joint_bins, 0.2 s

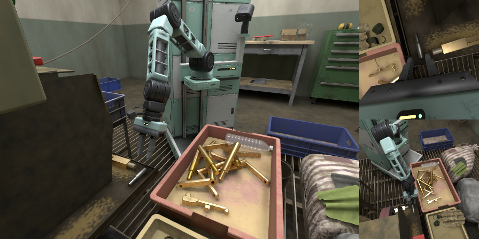R joints 54 53 22 93 117 -20 60, 710 -536 167, 29 -31 -91, -73 -69 0, 32. Torso joints 353. Camera 1241 -556 538, -87 25 -42, 28 96 -1

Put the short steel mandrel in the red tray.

125 137 124 120 125 130 130 74 128
